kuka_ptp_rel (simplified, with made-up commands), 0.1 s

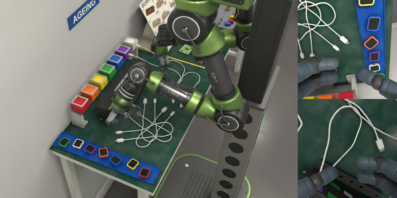R joints -30 -20 121 -37 -89 -110, 339 -144 104, -3 0 -100, -73 68 2, 25, tips 0 -22 129, 12 21 131, -12 21 131. L joints 3 -32 139 -34 -82 -109, 315 286 173, 19 -6 -98, 29 96 0, 25, tips 0 22 130, 12 -21 131, -12 -21 131. Torso joints 777. Base. Camera -217 1102 1292, 31 -62 -72, -90 -44 0

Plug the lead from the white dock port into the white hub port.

R: PTP_REL {A1 -5.30, A2 -1.47, A3 -1.19, A4 -1.37, A5 1.44, A6 3.08}
R: GRIP(25.3)
L: GRIP(25.3)
